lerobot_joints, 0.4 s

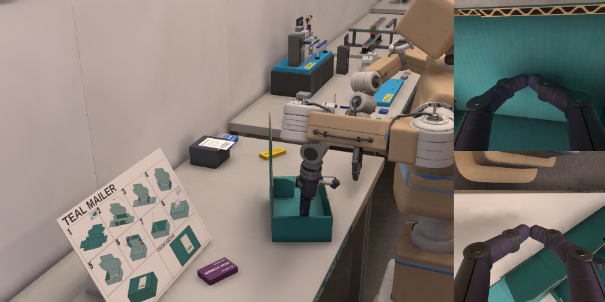R joints 89 61 -109 128 -48 3 61, 268 -207 873, -7 50 -86, -1 86 50, 0, tips 0 -7 146, 0 7 146. L joints 91 -4 -112 89 -62 -9 114, 374 13 828, 16 -12 -98, -37 92 -17, 0, tips 0 6 146, 0 -8 146. Torso joints 502. Base. Camera -30 1388 1662, 39 -83 -40, -91 -41 -3
{"right_j1.pos": 88.9, "right_j2.pos": 61.3, "right_j3.pos": -109.2, "right_j4.pos": 128.1, "right_j5.pos": -48.4, "right_j6.pos": 3.1, "right_j7.pos": 61.3, "right_grip.pos": 0, "right_thumb_x.pos": 0.0, "right_thumb_y.pos": -6.7, "right_thumb_z.pos": 145.6, "right_index_x.pos": 0.0, "right_index_y.pos": 6.8, "right_index_z.pos": 145.9, "left_j1.pos": 90.8, "left_j2.pos": -3.5, "left_j3.pos": -111.7, "left_j4.pos": 88.9, "left_j5.pos": -61.8, "left_j6.pos": -9.4, "left_j7.pos": 114.2, "left_grip.pos": 0, "left_thumb_x.pos": 0.0, "left_thumb_y.pos": 5.6, "left_thumb_z.pos": 145.9, "left_index_x.pos": 0.0, "left_index_y.pos": -7.6, "left_index_z.pos": 146.4, "t1.pos": 502.4, "forward.pos": 0.0, "left.pos": 0.0, "turn_left.pos": 0.0}

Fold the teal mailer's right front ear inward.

{"right_j1.pos": 89.0, "right_j2.pos": 61.2, "right_j3.pos": -109.1, "right_j4.pos": 128.2, "right_j5.pos": -48.5, "right_j6.pos": 3.2, "right_j7.pos": 61.5, "right_grip.pos": 0, "right_thumb_x.pos": 0.0, "right_thumb_y.pos": -4.6, "right_thumb_z.pos": 144.7, "right_index_x.pos": 0.0, "right_index_y.pos": 3.5, "right_index_z.pos": 144.4, "left_j1.pos": 92.0, "left_j2.pos": -2.3, "left_j3.pos": -113.0, "left_j4.pos": 91.9, "left_j5.pos": -59.8, "left_j6.pos": -9.3, "left_j7.pos": 112.5, "left_grip.pos": 0, "left_thumb_x.pos": 0.0, "left_thumb_y.pos": 3.6, "left_thumb_z.pos": 143.9, "left_index_x.pos": 0.0, "left_index_y.pos": -3.4, "left_index_z.pos": 144.4, "t1.pos": 501.3, "forward.pos": 4.8, "left.pos": -20.3, "turn_left.pos": 2.7}
